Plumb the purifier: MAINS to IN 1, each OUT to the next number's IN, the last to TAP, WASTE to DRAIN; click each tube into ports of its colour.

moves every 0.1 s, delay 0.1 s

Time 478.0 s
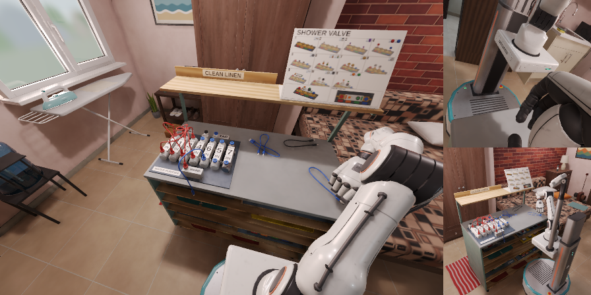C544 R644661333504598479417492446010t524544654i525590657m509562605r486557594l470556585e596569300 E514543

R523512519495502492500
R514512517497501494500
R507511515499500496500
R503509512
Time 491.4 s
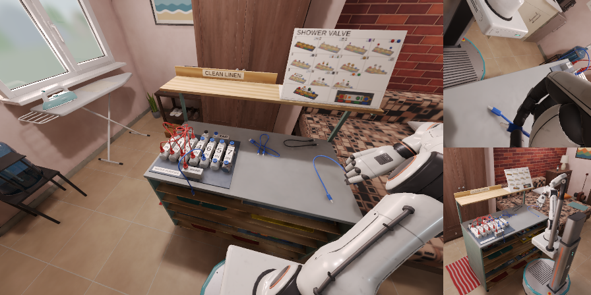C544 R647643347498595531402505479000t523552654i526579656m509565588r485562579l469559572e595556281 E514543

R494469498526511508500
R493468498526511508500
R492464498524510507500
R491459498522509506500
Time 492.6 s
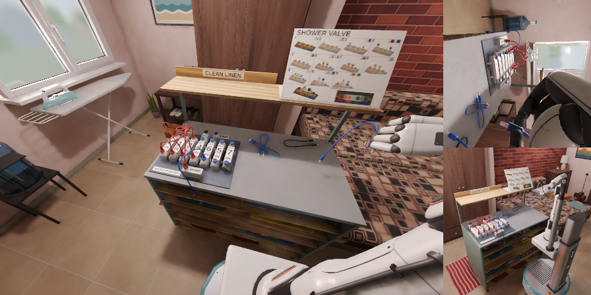C544 R636590350498564577400493504000t524552654i526578656m509565588r485562579l469559572e576541263 E514543

hold
hold
hold
hold
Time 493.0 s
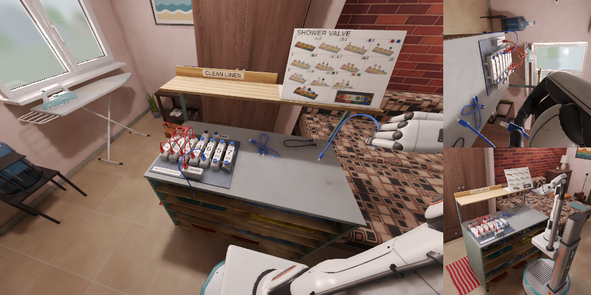C544 R636590350498564577400493503000t524552654i526578656m509565588r485562579l469559572e576541263 E514543

hold
hold
hold
hold
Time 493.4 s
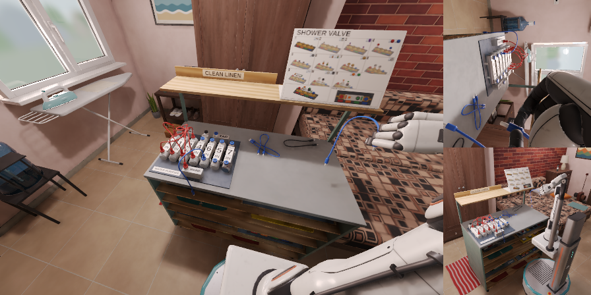C544 R636590350498564577400493503000t524552654i526578656m509565588r485562579l469559572e576541263 E514543

hold
hold
hold
hold
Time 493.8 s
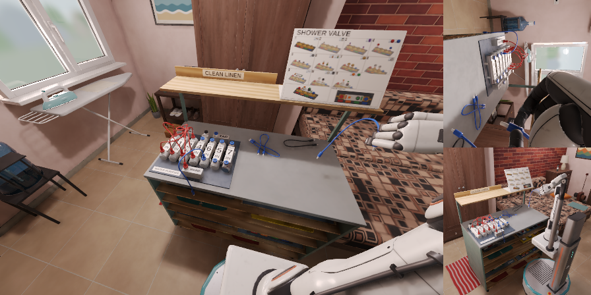C544 R636590350498564577400493503000t524552654i526578656m509565588r485562579l469559572e576541263 E514543

hold
hold
hold
hold
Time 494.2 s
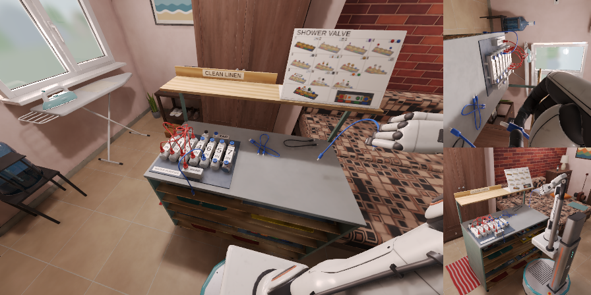C544 R636590350498564577400493503000t524552654i526578656m509565588r485562579l469559572e576541263 E514543

hold
hold
hold
hold
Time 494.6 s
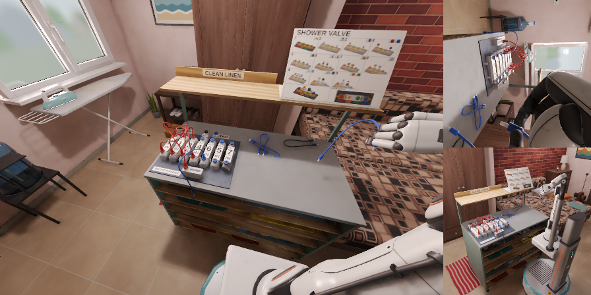C544 R636590350498564577400493503000t524552654i526578656m509565588r485562579l469559572e576541263 E514543

hold
hold
hold
hold
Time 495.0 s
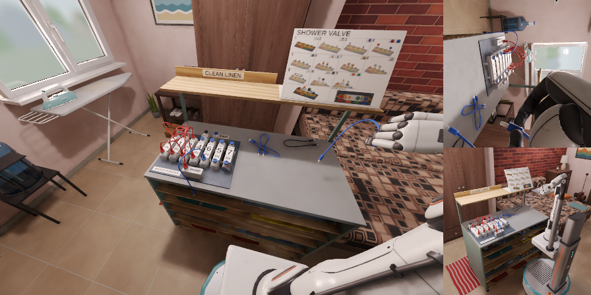C544 R636590350498564577400493503000t524552654i526578656m509565588r485562579l469559572e576541263 E514543

hold
Rt506526486i505477486
hold
R497499499
